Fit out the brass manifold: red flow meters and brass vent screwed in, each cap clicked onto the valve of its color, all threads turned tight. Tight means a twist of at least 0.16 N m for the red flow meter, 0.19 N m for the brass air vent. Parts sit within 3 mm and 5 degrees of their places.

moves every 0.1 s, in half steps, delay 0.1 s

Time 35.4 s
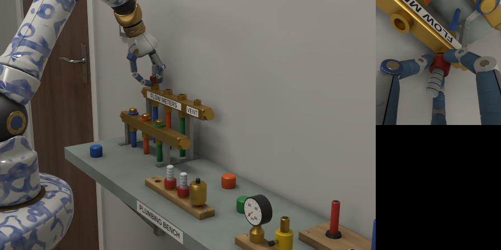C516 R478584665533592520438505578023t500484645i521505645m483511647e434510576

R498500507541602525500
R500500508541602525500
R503500509539602523500t500508497i478503492m516488490
R503502509538602525500
R504502510539602523500
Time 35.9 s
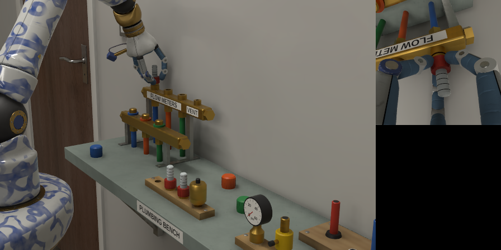C516 R477584665532592520536468588022t500484644i518510646m481509647e428509578

R506504509539604523500i481498492m519491489
R507504507538604525500
R508504506538602525500i483495492m520494490
R508506506539602523500
R508506506538602522500i482494490m518495492e489500505
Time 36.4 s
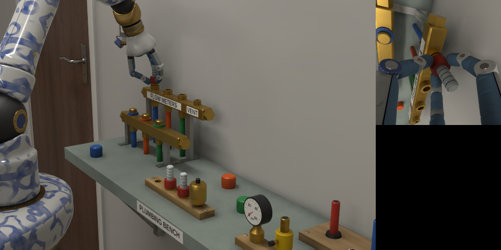C516 R477583665532592521592464518023t500483645i518511647m482507645e424509579

R508506506536604523500
R507506504538604525500i481495490m516496494
R507506504539602523500
R508506503535596522500
R508506503524560513500
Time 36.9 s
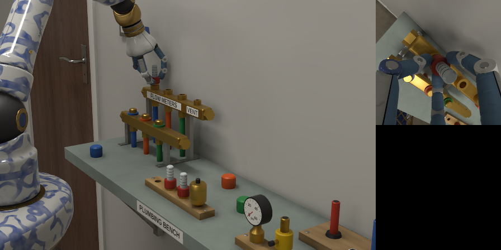C516 R477584666533592521568492428023t500482646i519510647m483508643e420510581

R508506503510522504500i479495490m515496496
hold
R507506502501500499500
R507506502
Rt501508497i484495492m511496497
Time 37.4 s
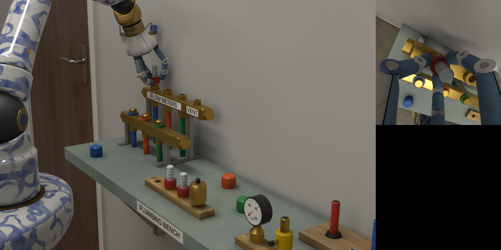C516 R477583666532592521554500416023t500482646i519510647m483509644e418510582

R507504502500498497500t500503499i494499498m504499499
R507502502500494497500t500499500i500501500m500501500
R507502502496482496500i501501500m499501500
R507502502489466491500t500498500i502501500
R504502501479438484500t500498499m499502500
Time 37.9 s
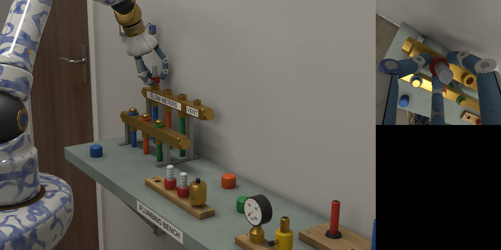C516 R478583666532592521564495423028t500480647i520511647m480509644e419510582

R503502500469410477500t500494500i504502500m498504501
R503500500465396473500i503502500m496506502
R500500500464394474500m495505502
R500500500464396474500t500498500i501502500m498502501
R501500499464398474500m501499501
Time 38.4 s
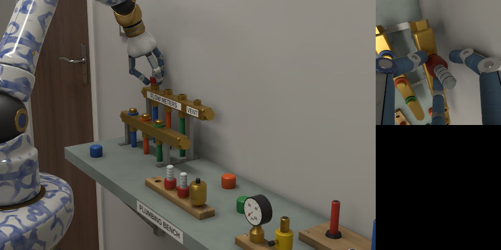C516 R478584666533592522594467496038t500474647i524513647m475515646e423509580

R500500500462398475500
R500498500462396475500
R500500500464396477500
R500500500465396475500
R500500500464398474500
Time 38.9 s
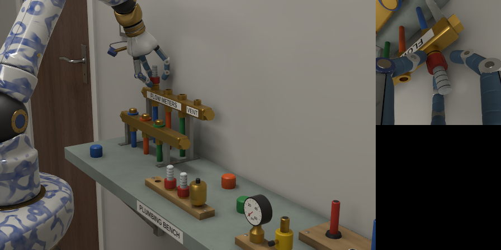C516 R478584666532592522545465582038t500473647i524514647m477513647e427509578

R500500500464398474500
R500500500462398475500
R500498500462398475500m499501500
R500500500464398474500
R500500500465396475500
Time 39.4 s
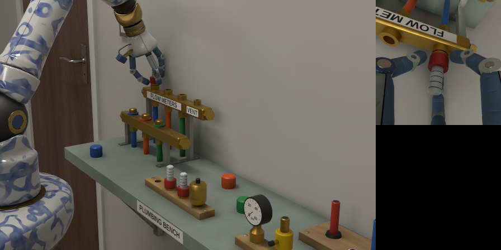C516 R478584666533592521453497588038t500473646i524514647m477513647e432510577

R500500500462396475500
R500500500462398475500
R500500500464398474500
R500498500465398475500
R500498500465396475500
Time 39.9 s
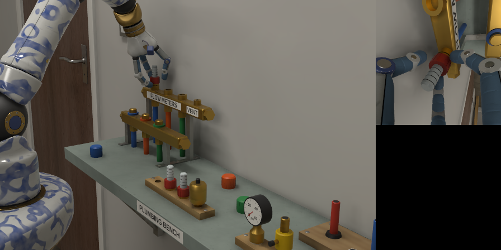C516 R478584666533592521406532509039t500473646i524514647m476514647e436511575

R500500500464396474500e526508492
R500500497464398474500
R501500499466404477500
R501500501478438485500
hold
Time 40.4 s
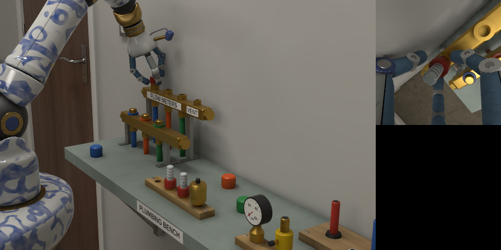C516 R478584666533592521446537425039t500473646i524514647m476514647e442512573

hold
hold
R499502499t500503500i497498500m503499500
R499504499501504501500t500505500i495497500m505497500
R500502500501506501500
R500500500503510503500t500505500i495497500m505497500
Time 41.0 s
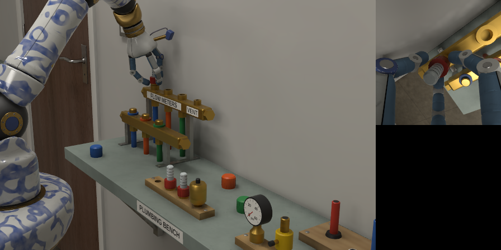C516 R478584666533592521448536423032t500477646i520512647m479512647e442513573

R500500500508522506500t500505500i495497499m501500499
R500500500514538509500t500505500i499499499m500500499
R500500500522564515500t500501500i497499499m503498499
R499500501531588520500t500505497i490496496m511493496
R500500500535598525500t500511494i481492491m517490492
